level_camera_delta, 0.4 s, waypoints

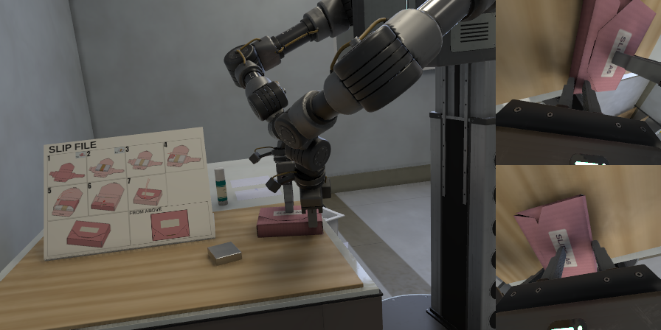R 72 378 1083, -1 99 -15, 11 15 98, 51. L 118 381 985, 5 90 42, 10 -43 90, 17. Base. Camera 432, -2 23 97, 99 10 0

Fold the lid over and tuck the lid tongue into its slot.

R503464508499501505500 L501472494492499506499
